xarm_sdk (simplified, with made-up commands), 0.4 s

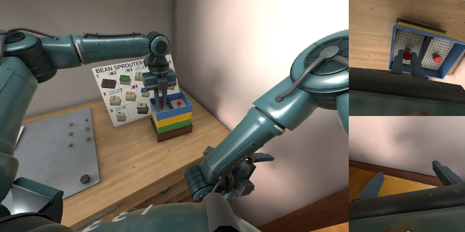R 352 -170 93, 48 -82 -33, 38 -15 91, 110. L 519 187 170, -1 1 -100, 60 -80 -1, 17. Base. Camera 110 22 487, 72 19 -67, 26 -97 0
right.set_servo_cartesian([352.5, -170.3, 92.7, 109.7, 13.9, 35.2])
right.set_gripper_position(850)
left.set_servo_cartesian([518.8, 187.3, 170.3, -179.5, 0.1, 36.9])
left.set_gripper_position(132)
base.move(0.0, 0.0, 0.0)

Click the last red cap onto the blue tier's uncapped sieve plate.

right.set_servo_cartesian([352.3, -170.4, 92.9, 109.7, 13.9, 35.2])
left.set_servo_cartesian([518.5, 186.8, 153.7, -179.6, 0.0, 36.8])
left.set_gripper_position(0)
base.move(0.1, 0.2, 0.0)
